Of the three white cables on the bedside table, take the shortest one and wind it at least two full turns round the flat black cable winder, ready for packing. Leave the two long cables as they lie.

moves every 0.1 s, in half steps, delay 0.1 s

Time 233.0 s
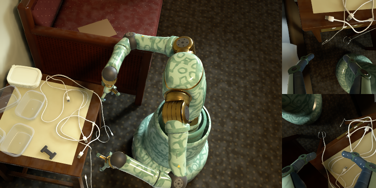C559 R491830433498598482426487434038t500475585i500524585e518798497 L488842361458586529545491589051t500532597i500470597e568813335

R452526456475578484500t500514498i500494498e502540458 L395518512517520553500t500500499i500501500
R452528456476576483500t500506500i500496500 L395514512512516544500t500500499i500495500
R454538458478570479500t500504498i500493497 L393512511507510528500
R458546460479562481500t500507496i500484491 L395512512504506515500
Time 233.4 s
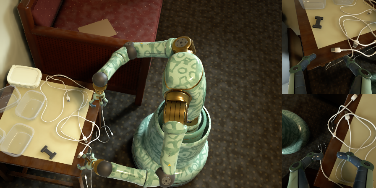C559 R480837423497594466401492487020t500485584i500516584e519806488 L464846363438566543556499583051t500532596i500470597e554820342

R476550470484544487500t500499501i500500501 L398510512
R494548482491524492500 L405508512
R500534490496510495500 L426504510
R501520494 L452502507
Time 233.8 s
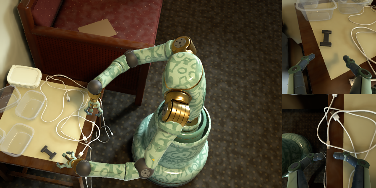C559 R477848418496592460401501510020t500485584i500515584e521811482 L442849366437564544558500582052t500532596i500469597e534820351

R502510499t500499500 L478500502
L496498501
hold
hold
hold
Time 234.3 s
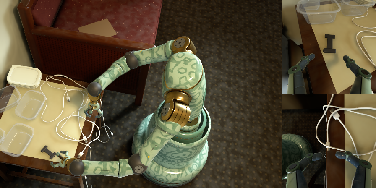C559 R477849418496592460400500510021t500484584i500516585e521811482 L440849366437564544557500582052t500532596i500469597e531820353

hold
R504496502 L503496500
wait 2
L504496502
hold
R502500499 L501498502
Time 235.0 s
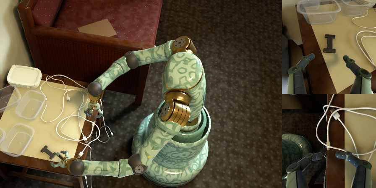C559 R477849418496592460400500510021t500484584i500516585e521811482 L441849366437564544557500582052t500532596i500469597e531820352

R501512489 L498504504
R503526478 L493512508
R502540468 L487522513500498500500
R501550463 L481528518500496500500
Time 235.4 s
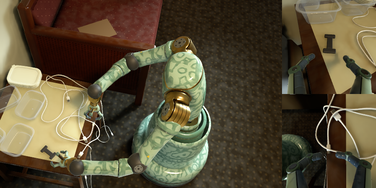C559 R477853414496592460400500510021t500484584i500516585e522813477 L439851366437564544557500582052t500532596i500469597e529820355

R501546476 L481530518
R501536492 L486528514
R503520508 L490520510
R504506518 L493514508
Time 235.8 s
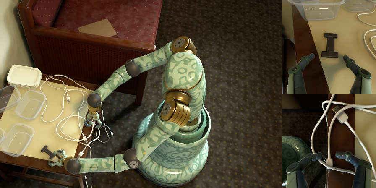C559 R477862410496592460400500510021t500484584i500516584e523815472 L435858370437564543556500583052t500532596i500469597e524820360

R506502523 L497510505
R506502523 L500504503t500494500i500505500
R505502522i500502502 Li500506500
R504500518 L502504503
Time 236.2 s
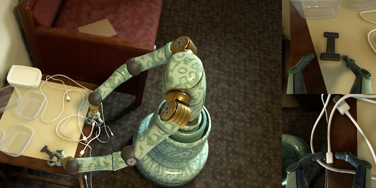C559 R477863414496591460400500510020t500484584i500515583e524816476 L434860370436564543556500583049t500530596i500469596e523820362

R503500513 Lt500496500
Ri500503503 Lt500495500
R500502497
R501502492 Lt500495500
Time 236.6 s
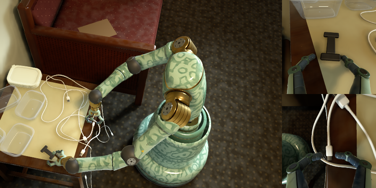C559 R477863416496592460400500510020t500484584i500515583e524816477 L434860370436564543556500583047t500528596i500470596e523820362

Ri500504504 Lt500495500i500501500
hold
Ri500505504 Lt500495500i500501501
Ri500505505 Lt500494499i500511500
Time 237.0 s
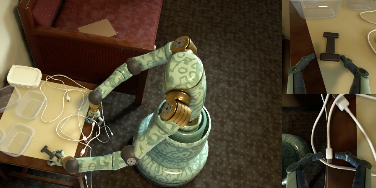C559 R477863415496592460400500510020t500484584i500515583e524816476 L434860370436564543556500583046t500526596i500469596e523820362

Lt500480495i500530493
Lt500470487i500544479
Ri500506505 Lt500472485i500544474
R502502499 L504502502t500471483i500543473
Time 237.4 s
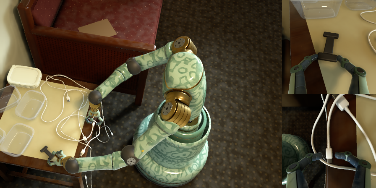C559 R477862415496592460400500510020t500484584i500514584e524816476 L434860370436564543556500583032t500519595i500476596e523820362

R500500497i500507505 L504498502
R502500496 L504496502t500471484
Ri500508505 L504494502500500500500
R502500499 Lt500474487i500540478
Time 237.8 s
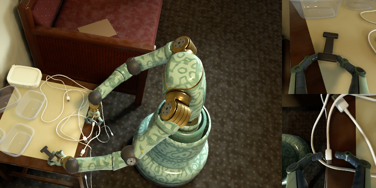C559 R477862414496592460400500510021t500484584i500515584e524816475 L434859371436564543556500583032t500518595i500476596e523820362

L503496500t500481493i500532488
Ri500508505 Lt500487497i500524494
hold
Lt500485495i500523493
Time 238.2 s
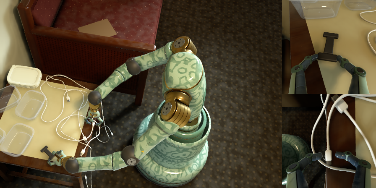C559 R477862414496592460400500510021t500484584i500516585e523816475 L434859370436564543556500583033t500520596i500476596e523820362

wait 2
R503504500i500508504
Rt500505500i500498503
Ri500496501 L503498500
R504504502t500504500i500495500
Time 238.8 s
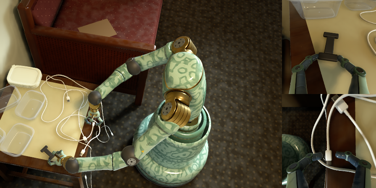C559 R477862414496592460400500510017t500487584i500515585e523816475 L434859370436564543556500583033t500520596i500476596e523820362

Rt500503500i500495500
Ri500495500
Rt500502500i500496501
Rt500503500i500501501
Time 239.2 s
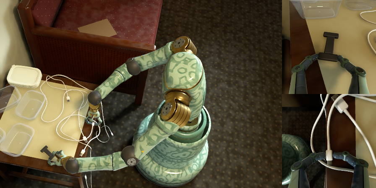C559 R477862414496592460400500510010t500490584i500511584e524816475 L434859370436564543556500583033t500520596i500476596e523820361

Rt500499499i500499500
Rt500501498i500496499
Rt500502498i500494498
hold
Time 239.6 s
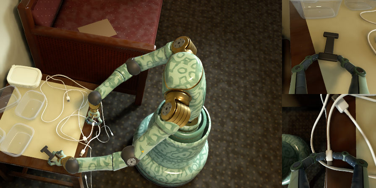C559 R477863414496592460400500510008t500490584i500509583e524816475 L434859370436564543556500583033t500520596i500476596e523820361

R503496500t500503499
R503488498498500501500
R503480495493500501500i500497500
R501474494488500502500t500501499i500498500e497494510
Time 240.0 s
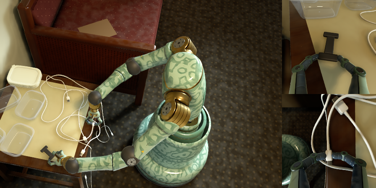C559 R477860413496590457400500510008t500491584i500509584e524816476 L434859370436564543556500583033t500520596i500476596e523820361

R500468490483500501500
R501466489481500502500i500497499
R501478492487500503500t500502500
hold
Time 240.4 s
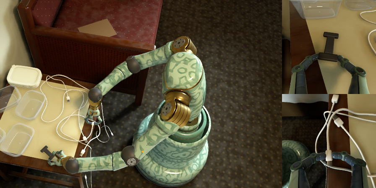C559 R477855411495585448400500510008t500490584i500509584e524816478 L434859370436564543556500583033t500520596i500476596e523820361

R503498500
hold
R502494503 L501494502
R501478502499500498500 L501488502
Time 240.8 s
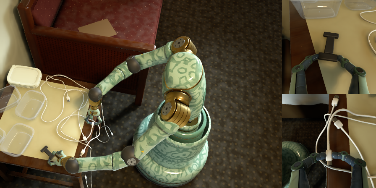C559 R477854411495585448400500510008t500490584i500509584e524816478 L434859370436564543556500583033t500520596i500476596e523820362

R501454502496502498500 L504478502
R503424500492508496500 L506462501503508500500
R504400502485516491500 L506448501506516501500
R504386502480522485500 L517434502510528503500
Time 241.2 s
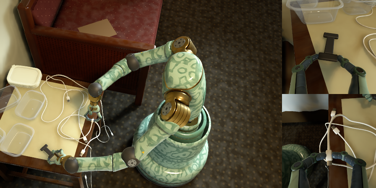C559 R477836411494581441402506518008t500490584i500509584e522813481 L435850370440563550563498578033t500520596i500476596e523819359

R504376502476526483500e485472517 L532428502512538503500
R508370501470528478500i500496498e487472516 L542432502515542506500
R510366503466530473500 L548440505518544506500
R510364503464532467500 L551444506519544508500
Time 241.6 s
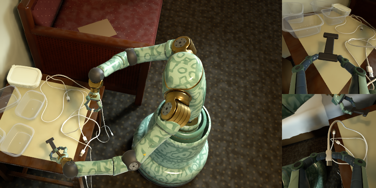C559 R478811410493569428409526533008t500490585i500509584e519807485 L443838371455555571582493557033t500520596i500476596e524815354

R508362501460532463500 L551444506519544508500
R508360501458530460500 L549444510522542508500
R511362501458526457500 L547440514523542510500
R511362501458524457500 L548434518523540510500
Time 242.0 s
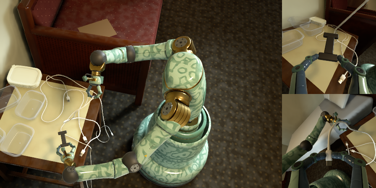C559 R480777410493543410435566537008t500490585i500509584e516801483 L455824374481537591597493523033t500520596i500476596e524813352

R510362503458520454500 L549428520523536510500
R510362503460516455500 L549424523517526509500
R510366500464512457500 L547422527511516504500
R510374500467508462500 L546422530504508502500
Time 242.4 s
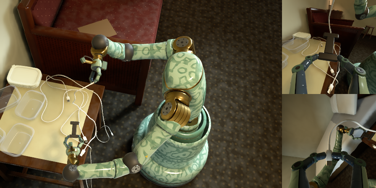C559 R481751410492521403461589522008t500490585i500509584e512791478 L464809378495526596600497506033t500520596i500476596e526813351

R508384501471506467500 L544420529
R507392502476504473500 L542420530
R506402501481502479500 L543420532
R504414502485502484500 L542418533
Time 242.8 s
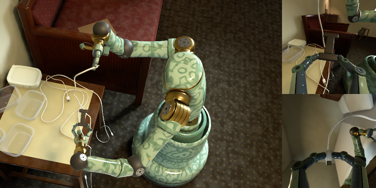C559 R482727410492505400482598506008t500490585i500509584e510778474 L473792385496526596600497505033t500520596i500476596e529813348

R504422502490500487500 L539418533
R504428502495500494500 L540418532
R503434500 L540420532
R502442503 L535428528
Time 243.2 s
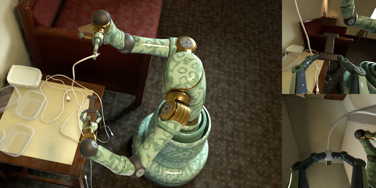C559 R482709410492501400487599502008t500490585i500509584e511765471 L482773393496526596600497505033t500520596i500476596e527808346

R504454502 L530440525
R504466502 L522456518
R503478500 L516472510
R503490500 L509486505
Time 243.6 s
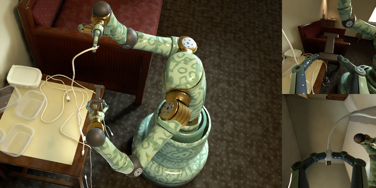C559 R482703410492501400487599502008t500490585i500509584e513757470 L486765396496526596600497505033t500520596i500476596e524804345

hold
R502498503
hold
hold
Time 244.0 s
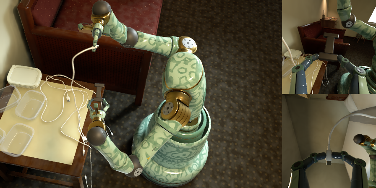C559 R482703410492501400487599502008t500490585i500509584e513756470 L486765396496526596600497505033t500520596i500476596e524804345

hold
L502498503
R505500503
hold
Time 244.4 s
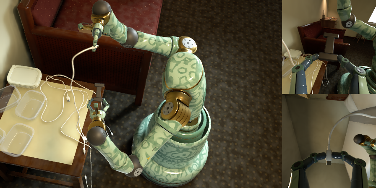C559 R482703410492501400487599502008t500490585i500509584e513757470 L486765396496526596600497505033t500520596i500476596e524804345

hold
hold
hold
hold
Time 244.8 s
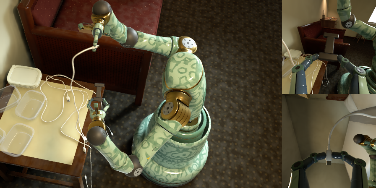C559 R482703410492501400487599502008t500490585i500509584e513757470 L486765396496526596600497505033t500520596i500476596e524804345

hold
hold
hold
hold
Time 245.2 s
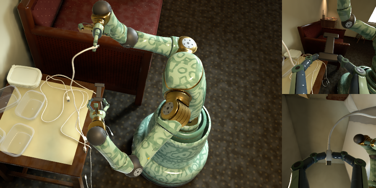C559 R482703410492501400487599502008t500490585i500509584e513757470 L486765396496526596600497505033t500520596i500476596e524804345

hold
hold
hold
hold
